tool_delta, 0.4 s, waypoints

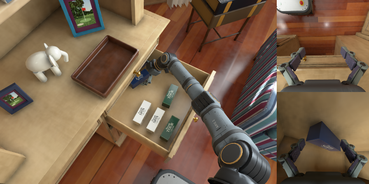R 8 996 604, -61 79 6, 3 10 -99, 106. L -298 677 -242, 0 100 0, -52 0 -85, 106. Camera 1029, -1 90 44, 100 1 0

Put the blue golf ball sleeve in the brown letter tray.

R501499500501500499478 L500500500500500500500
